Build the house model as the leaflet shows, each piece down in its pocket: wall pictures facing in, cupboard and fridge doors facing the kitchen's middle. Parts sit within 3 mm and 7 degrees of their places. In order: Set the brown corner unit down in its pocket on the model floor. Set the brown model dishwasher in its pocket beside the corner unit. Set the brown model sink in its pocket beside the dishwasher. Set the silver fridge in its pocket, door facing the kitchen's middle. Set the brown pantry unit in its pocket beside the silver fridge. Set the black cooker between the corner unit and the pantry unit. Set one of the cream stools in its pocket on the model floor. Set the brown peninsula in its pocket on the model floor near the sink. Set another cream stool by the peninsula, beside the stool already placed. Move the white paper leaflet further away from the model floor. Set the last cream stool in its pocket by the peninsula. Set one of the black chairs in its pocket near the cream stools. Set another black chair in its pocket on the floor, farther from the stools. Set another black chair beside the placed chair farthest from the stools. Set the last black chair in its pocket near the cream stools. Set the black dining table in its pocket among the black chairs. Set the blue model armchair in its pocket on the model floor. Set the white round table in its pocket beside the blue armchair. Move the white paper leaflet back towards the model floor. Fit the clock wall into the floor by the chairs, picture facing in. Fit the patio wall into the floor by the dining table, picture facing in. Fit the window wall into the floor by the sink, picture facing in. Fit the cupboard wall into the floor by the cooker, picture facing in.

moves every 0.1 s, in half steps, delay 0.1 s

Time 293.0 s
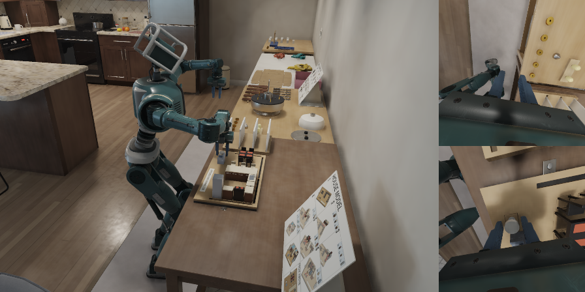C527 R505705624500600499599499483039e490638552 L496670751500600500596500474030e434631791

R499448498
R501428480500506500500
R501420459500516500500
R502430433500526500500e445470447
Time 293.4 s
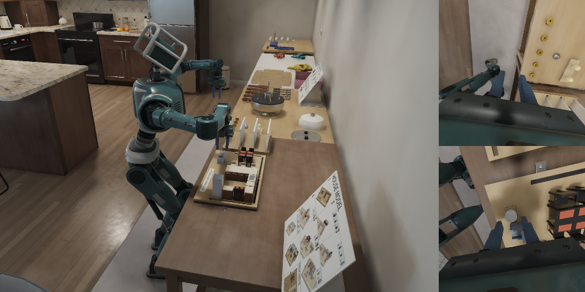C527 R505694621501600499598499480039e488634550 L496670751500600500596500474030e434631791

R502448413500532500500e431484439
R503460404500536500500e421496435
R504462402500538500500
R504462402499538503500
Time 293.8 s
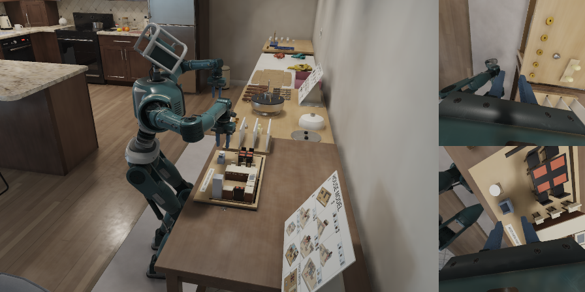C527 R505683603501600500590499457039e474630538 L496670751500600500596500474030e434631791

R504462402499538503500
R503462404500538500500
R504462406499536498500
R503468419498530501500
